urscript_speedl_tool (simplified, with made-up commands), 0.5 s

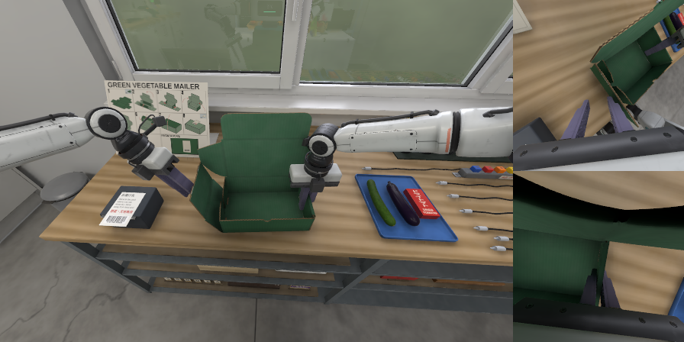R 158 510 353, 0 100 1, 100 0 3, 9. L -191 432 341, 44 90 3, 82 -38 -43, 43. Base. Head 0 45. Camera 539, 0 71 71, 100 0 0

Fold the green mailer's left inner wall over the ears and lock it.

right: speedl(in_tool([0.000, 0.000, 0.000, 0.00, 0.00, 0.00]), a=5)
right: rq_move(242)
left: speedl(in_tool([0.056, 0.123, 0.061, 0.18, -0.05, -0.84]), a=5)
left: rq_move(170)
set_base([0.000, 0.000, 0.000])
set_head([0.00, 0.00])
